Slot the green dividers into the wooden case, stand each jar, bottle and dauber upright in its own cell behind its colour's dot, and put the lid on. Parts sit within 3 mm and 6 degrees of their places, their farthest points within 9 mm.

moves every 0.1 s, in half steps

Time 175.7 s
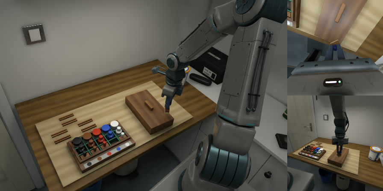C541 R539664422500600501550500586012e569536375

R412498443500538500500e445488486
R410500445498538501500e448492487
R413500445498538501500e445494486
R412500443500536500500e442494486
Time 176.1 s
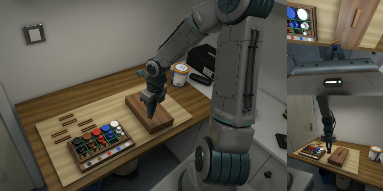C541 R522664412500600500570500571012e560535373

R409500443500536500500e442496486
R410500445500538500500
R411500446498538501500
R413506445498538501500
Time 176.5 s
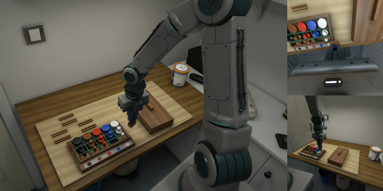C541 R502664400500600500587500550012e548534370

R416516446500538500500
R426536453500534500500
R442554464501528502500
R468552481501520502500
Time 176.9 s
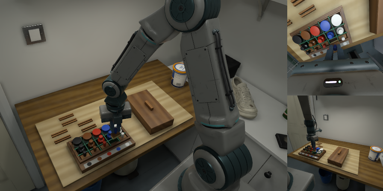C541 R488673390500600500596500528012e533538370

R487538492500510500500
R499518498
R500506500
hold
hold
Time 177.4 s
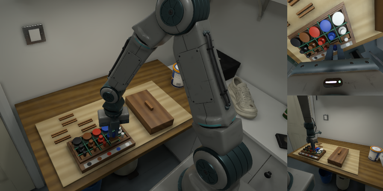C541 R487677390500600500597500526012e528541371

R501512502
R501526502
R500532500
R499528498
